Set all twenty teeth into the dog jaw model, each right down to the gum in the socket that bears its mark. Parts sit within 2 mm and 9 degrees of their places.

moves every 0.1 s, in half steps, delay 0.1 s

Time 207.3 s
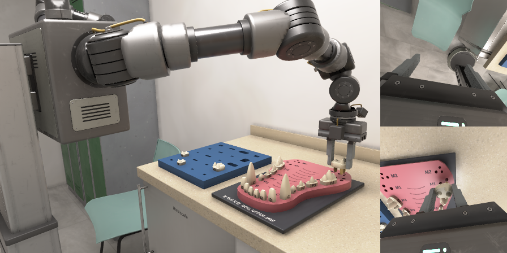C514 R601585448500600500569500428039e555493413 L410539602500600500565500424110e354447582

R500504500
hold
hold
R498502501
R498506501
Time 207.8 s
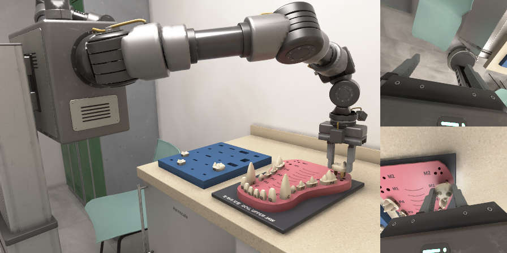C514 R601587448500600500569500428039e555494413 L409539602500600500565500424110e354447582

R498512501
R500518500
R500522500e504522498
R500522500e502526499
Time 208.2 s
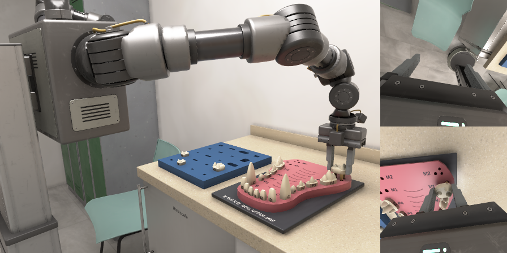C514 R601589448500600500569500428039e555496414 L409539602500600500565500424110e354447582

R500520500
R500518500
hold
R500504500
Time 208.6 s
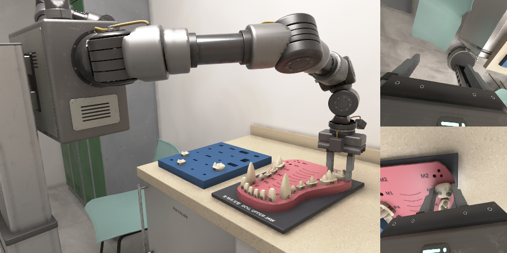C514 R601593448500600500569500428039e555500414 L410539602500600500565500424110e354447582

hold
hold
R500502500500500500510
hold
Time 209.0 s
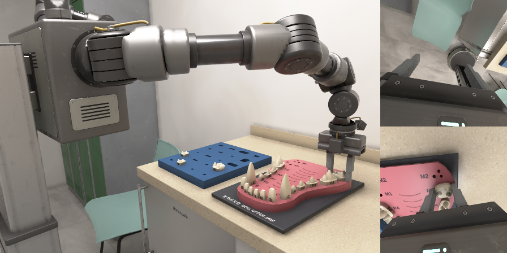C514 R601594448500600500569500428039e555500414 L409539602500600500565500424110e354447582

hold
R498502501
hold
hold
R499490498
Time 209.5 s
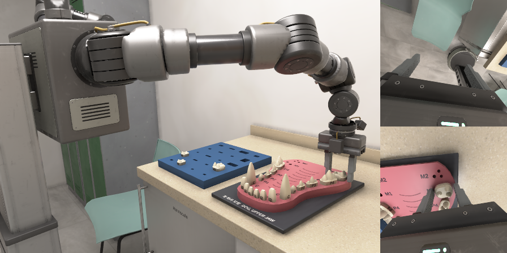C514 R601594448500600500569500428049e555500414 L409539602500600500565500424110e354447582

R499476498
R502458499
R496448502500498500500
R476444510500488500500
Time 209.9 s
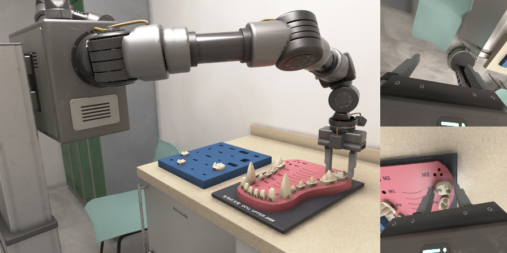C514 R601588448500600500569500428049e555496412 L410539602500600500565500424110e354447582

R454448519500476500500
R434458528500466500500
R422470531500462500500
R415480536500460500500
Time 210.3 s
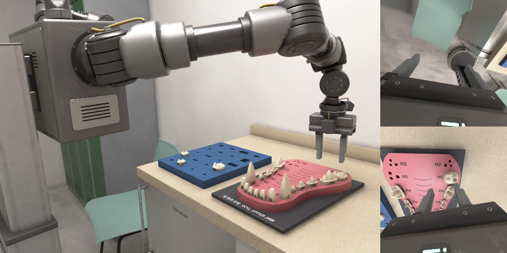C514 R594579451501600500579500438049e555490408 L409539602500600500565500424110e354447582

R415486536501462502503
R415490536501462502500e496480502
R413492537499462503500e498484510
R413494537498462501500e498486516
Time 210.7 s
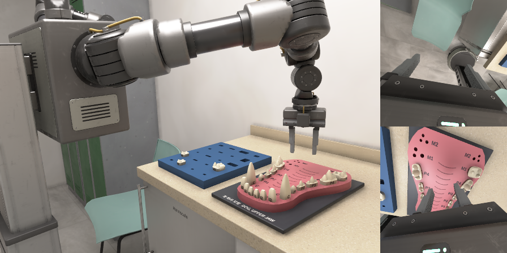C514 R577576458501600500593500462049e554486405 L409539602500600500565500424110e354447582

R412496537500460500500
R413498535501460502500
R413500537501462502500
R413502537501462502500
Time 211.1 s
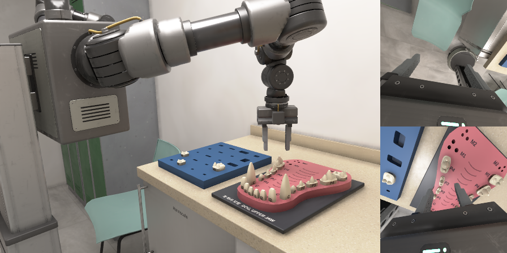C514 R559575465501600500599499489052e554484409 L409539602500600500565500424110e354447582

R415504536500462500500
R413506537500462500500
R415510536500462500500e493496561
R414514534499460503500e491498567
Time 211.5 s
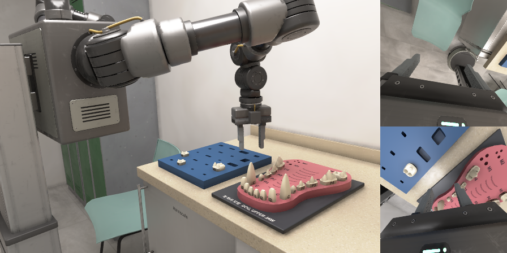C514 R541576473501600500599499515052e553483418 L409539602500600500565500424110e354447582

R417516535499462503500
R426522531501462502500
R439526526500462500500
R457528516500464500500
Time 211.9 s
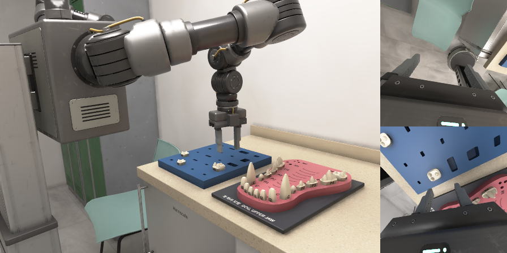C514 R523580480500600500589500545052e551485434 L409539602500600500565500424110e354447582

R474524511500470500500
R489516505501482502500
hold
hold
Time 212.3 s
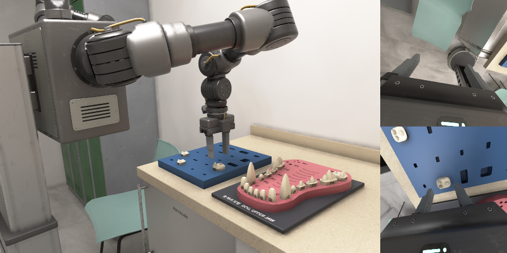C514 R518584482500600500580500559052e550488438 L409539602500600500565500424110e354447582

hold
hold
R501520497500498500500
R503542497
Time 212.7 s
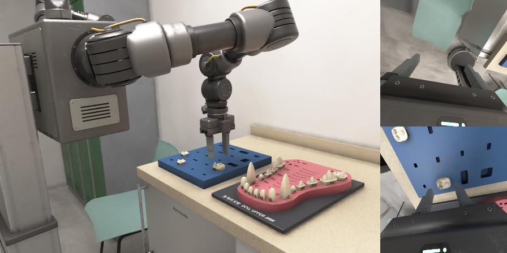C514 R519584482500600500580500560052e550488438 L409539602500600500565500424110e354447582

R502552495
R501548497
R500534500
R498520501
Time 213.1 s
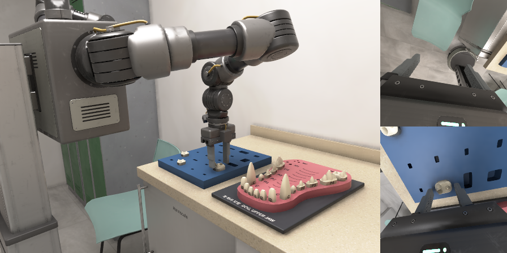C514 R519593481500600500580500561052e551495439 L410539602500600500565500424110e354447582

hold
hold
hold
R500500500500500500460
R500500500500500500460
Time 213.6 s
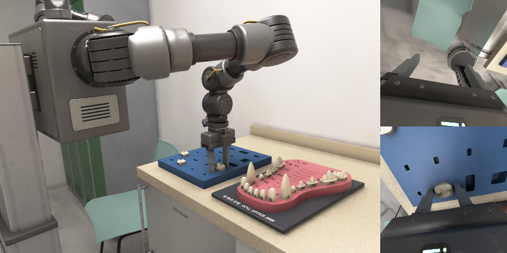C514 R519596482500600500580500561052e551497439 L409539602500600500565500424110e354447582

R500500500500500500460
R500500500500500500460
R500500500500500500460
hold
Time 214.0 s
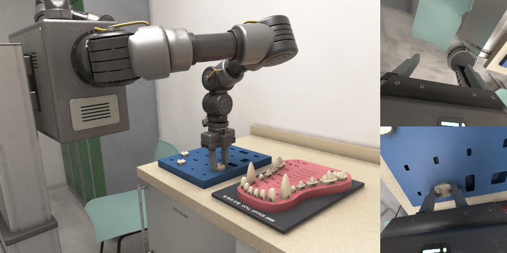C514 R519596482500600500580500561039e551497439 L409539602500600500565500424110e354447582

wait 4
R499490498
R499478498e499476498
R500464500
R503456501500502500500
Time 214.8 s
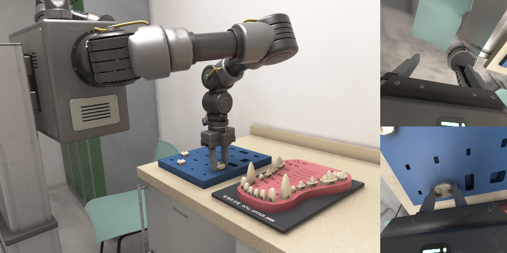C514 R519593482500600500580500561039e551493439 L410539602500600500565500424110e354447582

R517460499500512500500
R532468499500524500500
R546474500500534500500
R548476499500536500500
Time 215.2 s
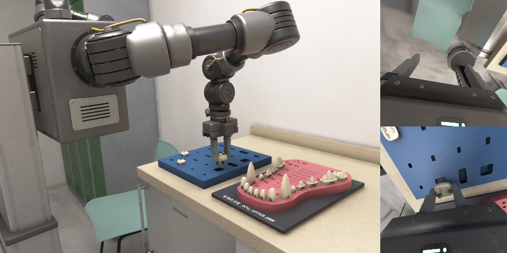C514 R522586482500600500584500554039e551489436 L409539602500600500565500424110e354447582

R548478499500538500500
R546476500499540498500
R544478501499540498500
R546478500500540500500
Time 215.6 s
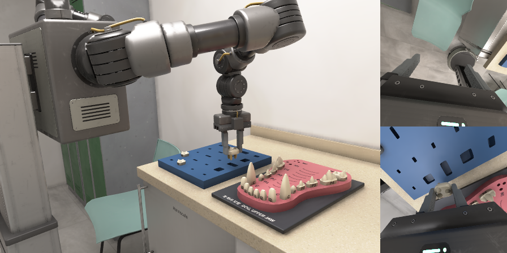C514 R531581482500600500595500530039e552487431 L410539602500600500565500424110e354447582

R548480499500538500500
R548480501500538500500
R548482501500538500500
R548484499500538500500e500490489
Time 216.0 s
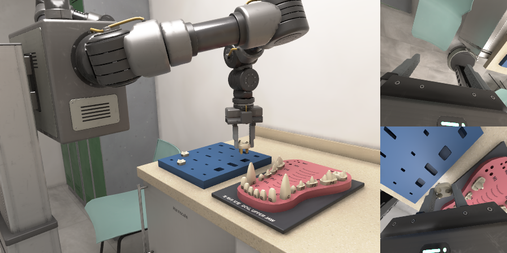C514 R541577482500600500600500503039e552485427 L409539602500600500565500424110e354447582

R548484499499540498500e499486492
R550486501501540497500e497482497
R550488501502540499500e496480500
R550490501500538500500
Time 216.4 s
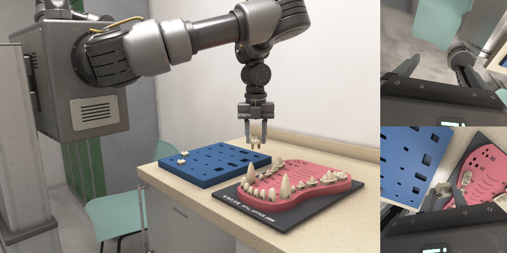C514 R550574482500600500597500476039e552483425 L409539602500600500565500424110e354447582

R550492501500538500500
R550494501499538498500
R550500501500540500500
R550504501500540500500
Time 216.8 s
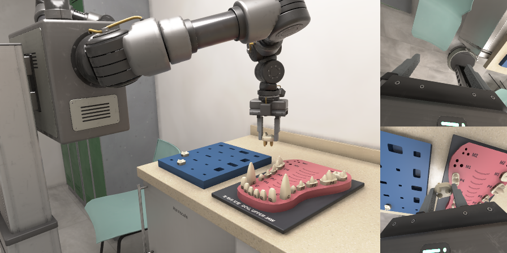C514 R562572482500600500585500447039e552482426 L409539602500600500565500424110e354447582

R548512499500538500500
R546520500499538498500
R539530501499538498500
R530538500502538499500
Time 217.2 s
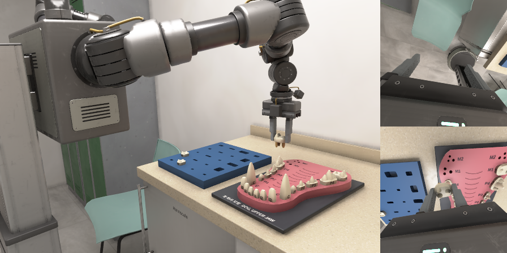C514 R572575483500600500568500426039e552486429 L409539602500600500565500424110e354447582

R522544500502536499500
R514544498500532500500
R507536501500518500500
R503524501
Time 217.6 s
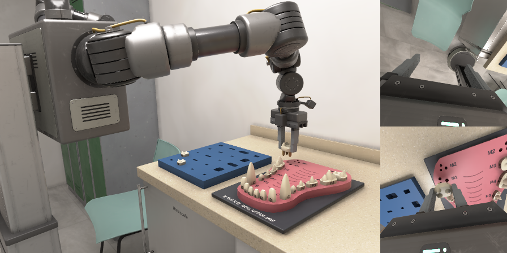C514 R576584483500600500548500412039e553493430 L410539602500600500565500424110e354447582

R500512500
hold
hold
R500502500500502500500
